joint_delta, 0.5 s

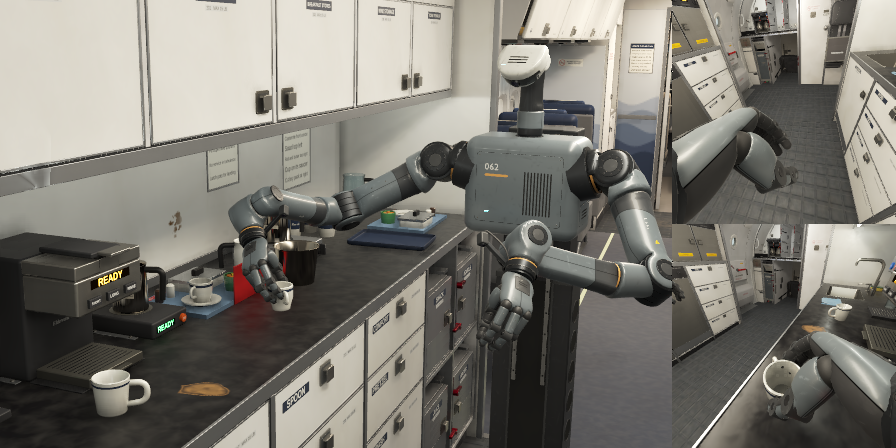R joints 13 58 6 87 94 -74 -2, 573 -407 105, -11 55 -83, 98 21 1, 48, tips 16 14 123, 26 78 125, 6 79 125, -13 40 61. L joints 33 33 -37 105 12 -77 95, 660 107 114, 29 -41 -87, -82 -57 0, 27, tips 17 -25 123, 25 -68 125, 6 -69 125, -13 -40 67. Torso joints 729. Base. Camera 2135 585 664, -86 -47 -21, -48 88 0

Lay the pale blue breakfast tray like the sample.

R232532725773425571784485t502518498i499490498m500490498r500501497 L499500500502499499501500t500500500i500500500m500500500r500500500 B500500500
